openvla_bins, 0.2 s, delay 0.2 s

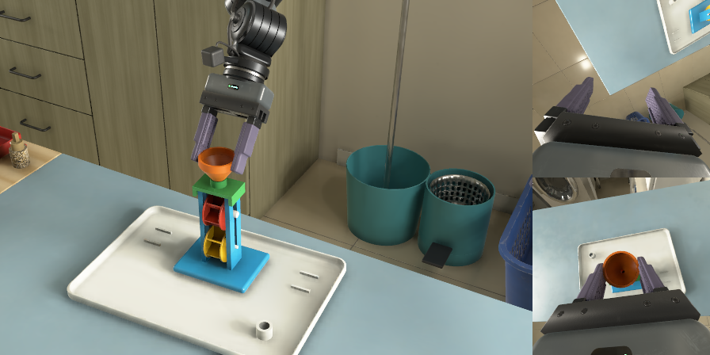R -71 -26 1093, -29 95 -8, -90 -24 36, 56. L 364 35 871, -25 76 60, -43 -64 64, 94. Camera 786, 0 -84 -55

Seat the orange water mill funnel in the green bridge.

128 128 128 128 128 128 228 128 128 128 128 128 128 255
